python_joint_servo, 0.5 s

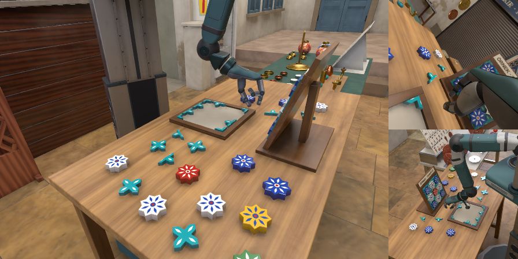R joints -38 85 113 -70 -15, 396 270 71, 32 5 -95, 62 75 24, 7, tips 15 31 125, 15 63 126, 6 44 74. Torso joints 935. Base. Camera 954 -259 392, -77 41 -49, 48 87 -4
arm.servo_j([-0.662, 1.478, 1.976, -1.227, -0.261])
arm.gripper.move(0.007)
arm.move_thumb(0.015, 0.031, 0.125)
arm.move_index(0.015, 0.063, 0.126)
arm.move_middle(0.006, 0.044, 0.074)
torso.move(0.935)
base.move(0.000, 0.000, 0.000)

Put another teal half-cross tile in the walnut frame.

arm.servo_j([-0.814, 1.446, 1.746, -0.942, -0.666])
